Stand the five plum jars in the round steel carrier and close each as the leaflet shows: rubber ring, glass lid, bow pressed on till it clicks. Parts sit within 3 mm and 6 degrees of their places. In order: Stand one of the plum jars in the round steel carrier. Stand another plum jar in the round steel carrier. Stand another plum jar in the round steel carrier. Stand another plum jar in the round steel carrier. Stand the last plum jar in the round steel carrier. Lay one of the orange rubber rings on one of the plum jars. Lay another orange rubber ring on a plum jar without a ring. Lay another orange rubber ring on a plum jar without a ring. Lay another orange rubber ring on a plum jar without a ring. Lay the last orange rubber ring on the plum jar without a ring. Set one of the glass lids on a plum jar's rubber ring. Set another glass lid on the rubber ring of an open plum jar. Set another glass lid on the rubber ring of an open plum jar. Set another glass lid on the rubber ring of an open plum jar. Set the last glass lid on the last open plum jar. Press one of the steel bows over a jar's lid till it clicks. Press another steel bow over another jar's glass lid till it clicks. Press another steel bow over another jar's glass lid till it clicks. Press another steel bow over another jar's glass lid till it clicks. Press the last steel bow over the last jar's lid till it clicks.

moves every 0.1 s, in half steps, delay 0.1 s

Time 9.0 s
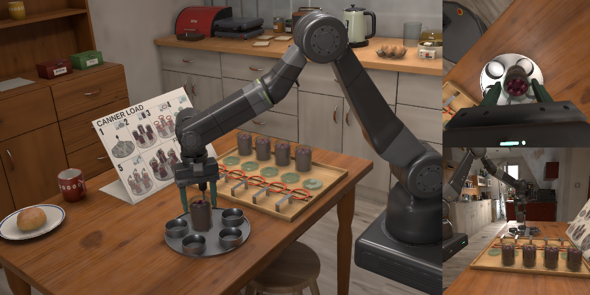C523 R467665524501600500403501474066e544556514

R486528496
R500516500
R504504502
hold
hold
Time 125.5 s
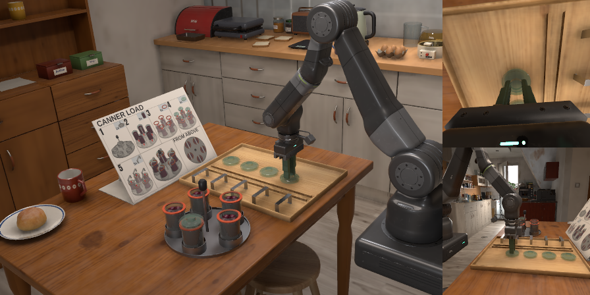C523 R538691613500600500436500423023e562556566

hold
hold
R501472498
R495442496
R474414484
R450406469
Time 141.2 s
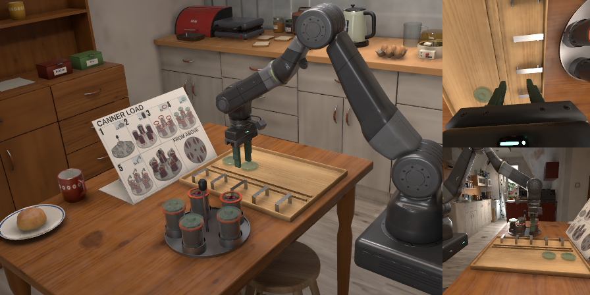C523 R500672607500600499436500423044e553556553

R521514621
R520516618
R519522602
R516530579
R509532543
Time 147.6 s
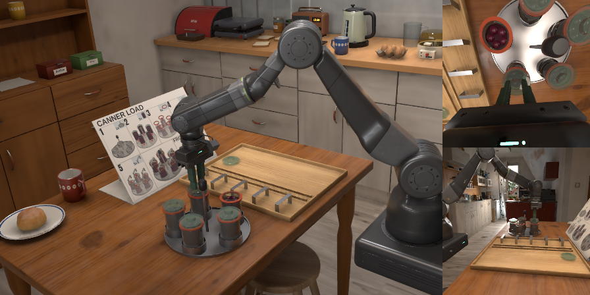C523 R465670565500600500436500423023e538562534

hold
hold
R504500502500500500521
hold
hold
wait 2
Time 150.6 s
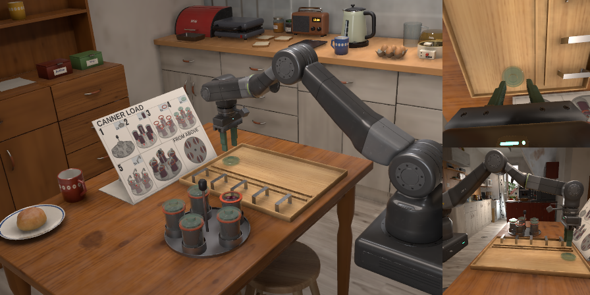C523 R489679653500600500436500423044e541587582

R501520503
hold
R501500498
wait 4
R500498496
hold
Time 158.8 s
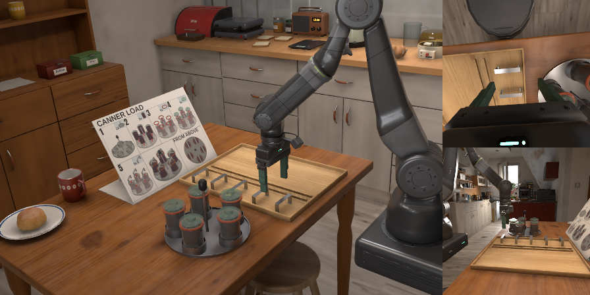C523 R523673565500600500436499423092e571542532

R517532505
R504518502
hold
hold
hold
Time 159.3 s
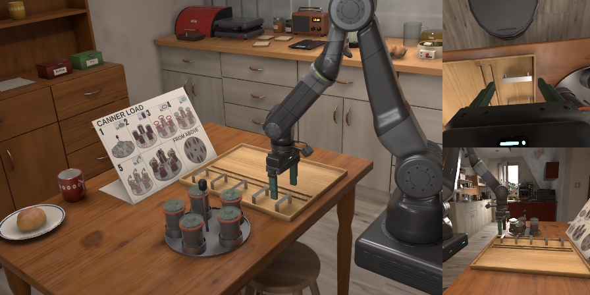C523 R529680567500600500436500423092e568544535

hold
R501500498
hold
R500500500
R500500500
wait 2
R500522500
R500542500
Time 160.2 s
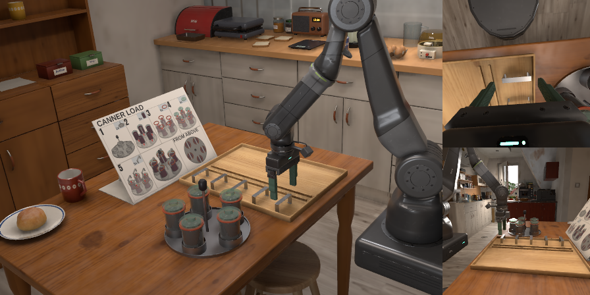C523 R528680567500600500436500423092e568544535

R500544500
R500530500500500500460
R500516500500500500460
R500506500500500500460
R503500499500500500460
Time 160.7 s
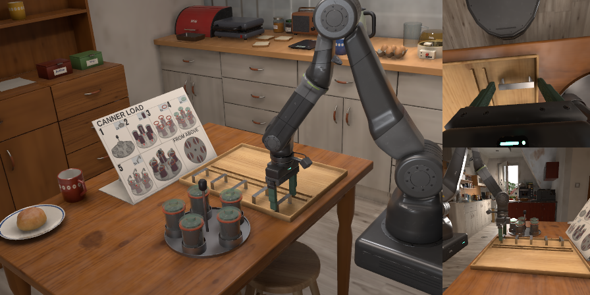C523 R528689567500600500436500423083e559548538

R503500499500500500490
R502500501500500500490
R502500501500500500490
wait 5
R499472497
R494442489500498500500
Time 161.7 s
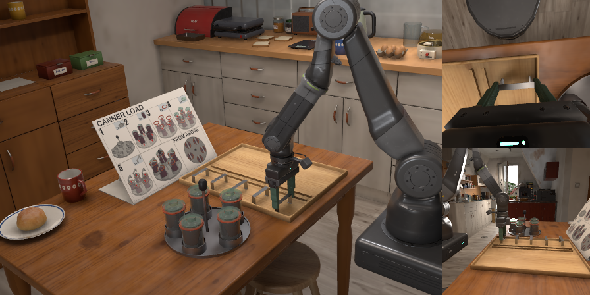C523 R528688567501600500436500423074e559548538

R478422466501488503500
R460420441500474500500
R443434420500456500500
R435454410500444500500
R434468412498436499500
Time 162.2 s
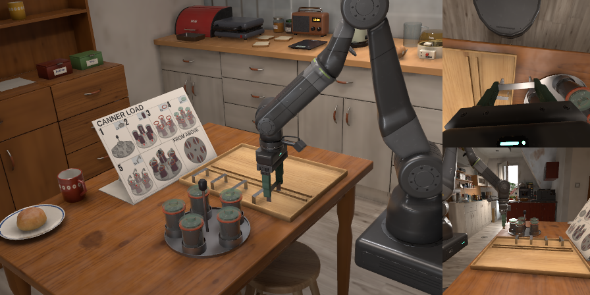C523 R518670553500600501456501410074e572541528

R432470422498434499500
R431472433497434501500
R428472440497434501500
R424474449499434502500
R418472458499436502500
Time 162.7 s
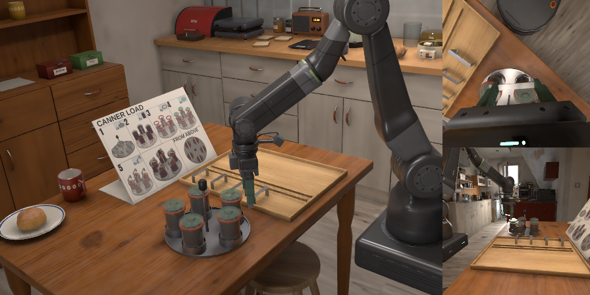C523 R499662534500600500515500401074e568542520

R411472463500436500500
R404470469500436500500
R397470472500438500500
R395474476499446502500
R413502479499464502500
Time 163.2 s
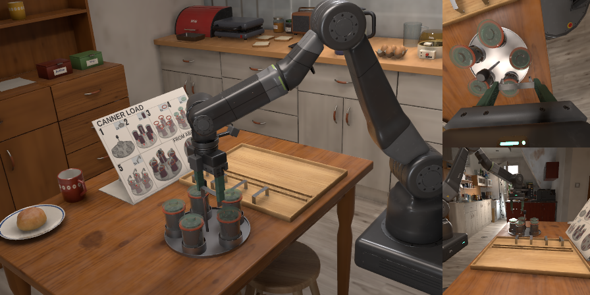C523 R473655525501600500567500426074e555549515

R438530486499480502500
R468540493
R490536498499498502500
R500520500
hold
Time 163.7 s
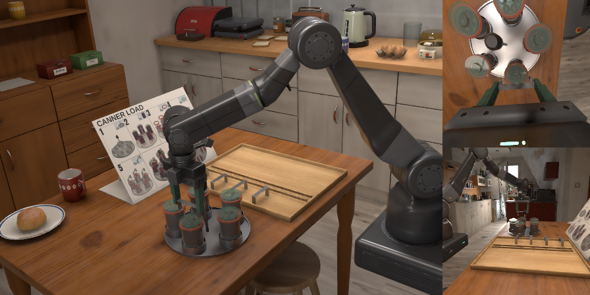C523 R461662522500600500577500436074e542558513

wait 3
R504498500
R506498501
hold
hold
R502498501
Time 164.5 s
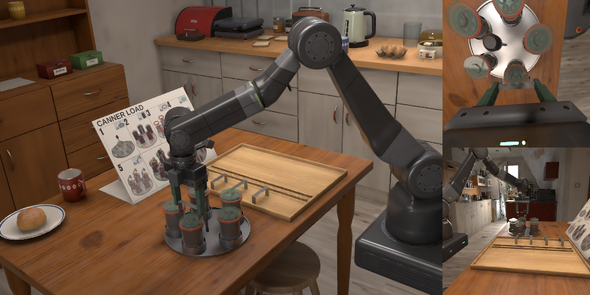C523 R462662522500600500577500436074e542558514

hold
R502506501
R502518501
R502530501
R502532501
R502528501
R503522499
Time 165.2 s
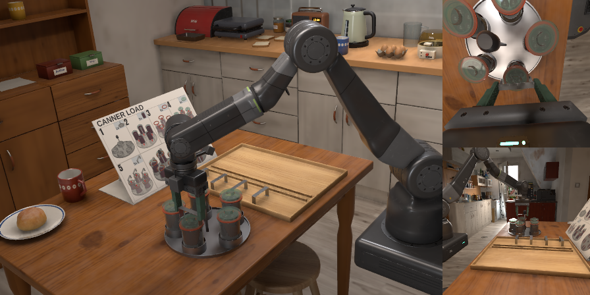C523 R462668523500600500577500436074e539560513

R504516500
hold
hold
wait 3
R502510501
R502516501
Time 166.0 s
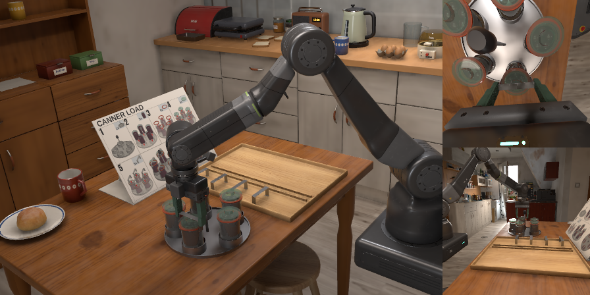C523 R462672523500600500577500436074e538561513

R502518501
hold
R502508501
R502500501
R504494502
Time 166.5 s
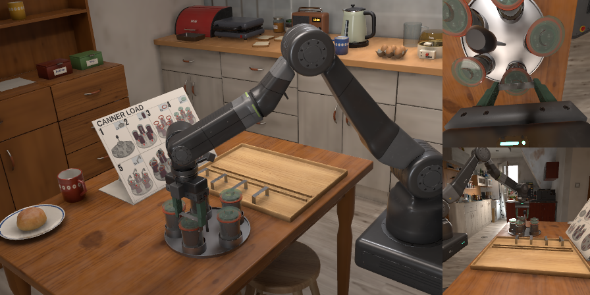C523 R462672522500600500577500436074e538561513

R504488502
R502486501
hold
hold
hold
R503502499
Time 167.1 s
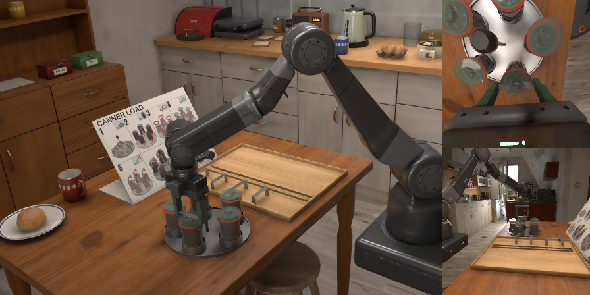C523 R462671523500600500577500436074e538561513

R503508499500500500518
R502506501
R502500501
hold
hold
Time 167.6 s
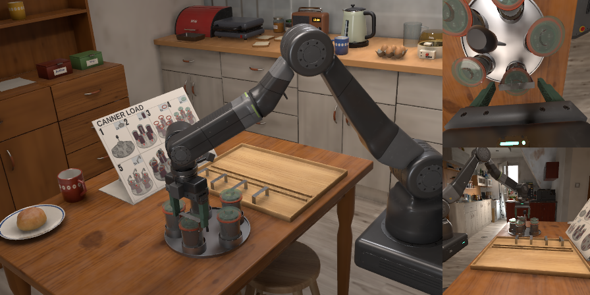C523 R462672523500600500577500436092e538561513

hold
R507474505
R511452514500502500500
R525450542500516500500
R542466569500532500500
R552484586500548500500
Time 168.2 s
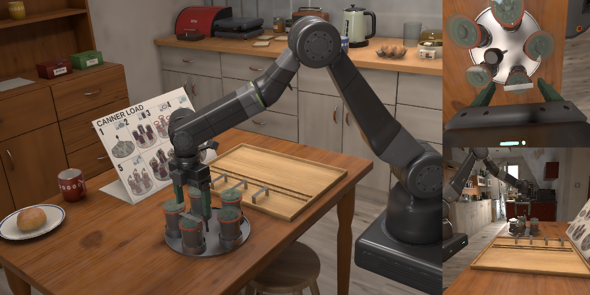C523 R465664529500600500571500430092e542558515

R555494590500560500500
R553500582500564500500
R552500575500564500500
R555500570502564501500
R556500566503564499500
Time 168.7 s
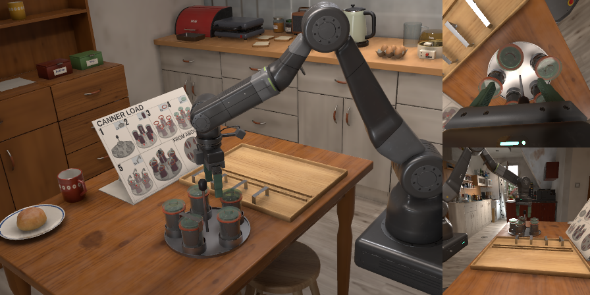C523 R479663551500600499524499403092e550552525

R558498562501564498500
R562500562500564500500
R569500561500564500500
R576502562500562500500
R583510565500560500500
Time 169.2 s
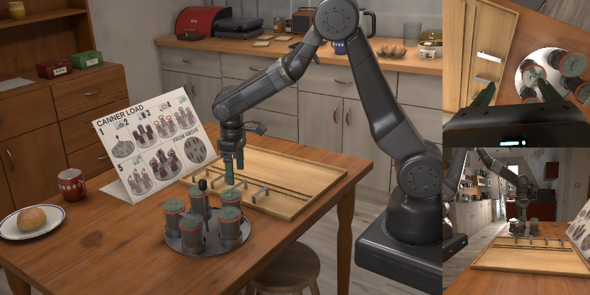C523 R495664567500600500465500406092e558548533

R585524566500556500500
R567548551501536498500
R545568533501514498500
R522564514
R509544504
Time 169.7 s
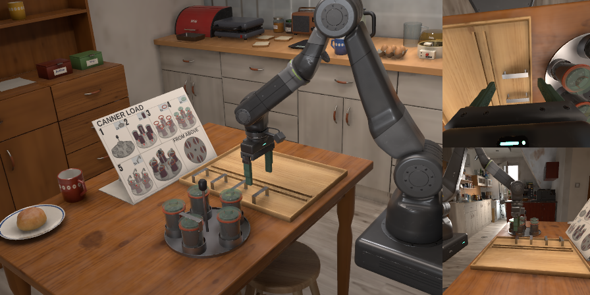C523 R512676581500600499436499424092e561548541

R503520499502500501500
R501506498
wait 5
R501498498
hold
hold
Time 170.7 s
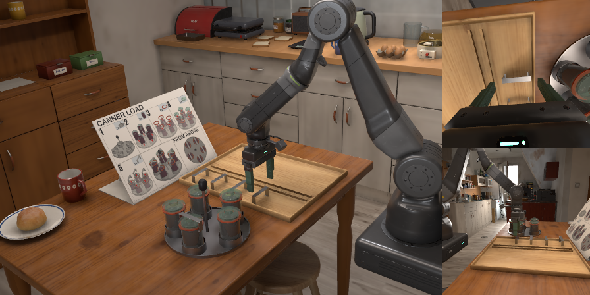C523 R512680581500600500436500423092e558550543

hold
R500522500
R500544500
R500544500
R500528500500498500460
R501516498500498500460
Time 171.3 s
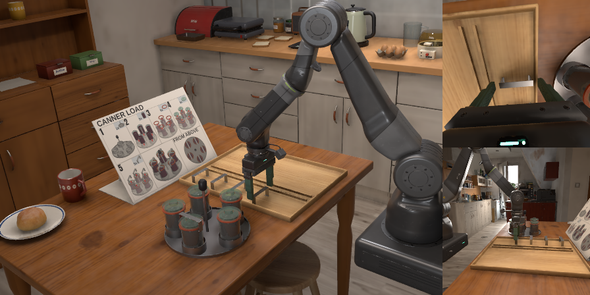C523 R512687581500600500436500423092e553553545

R503506499500500500460
hold
R502498501500500500460
R500500500500500500490
R500500500500500500490
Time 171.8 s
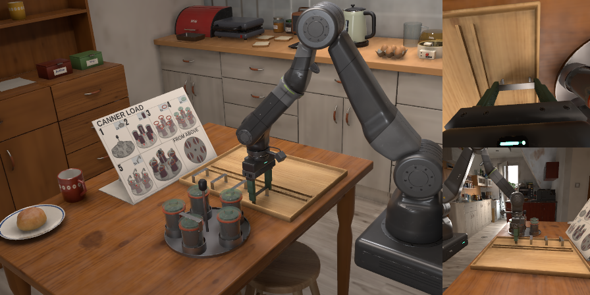C523 R512689581500600500436500423074e551555545

R503498499500500500490
hold
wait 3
R501470498
R496438498
R483406495
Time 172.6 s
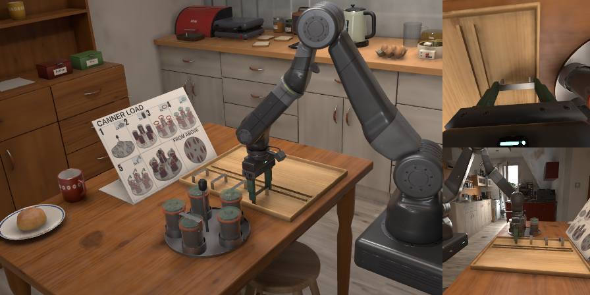C523 R511687581501600500436500423074e553554545

R463394490500496500500
R431404483500478500500
R407428477500456500500
R398458475500442500500
R399480475499436502500
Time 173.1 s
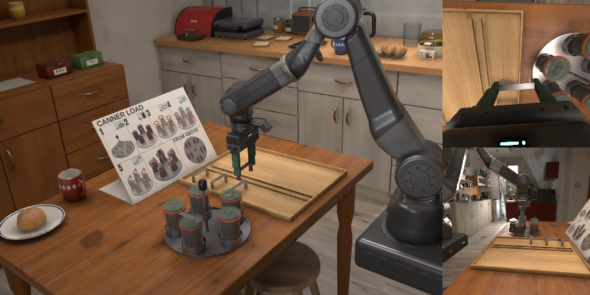C523 R498663577500600500449500414074e559548538

R407490479499434502500
R413492479499434502500
R418492477500434500500
R421492472500434500500
R425492463499434502500
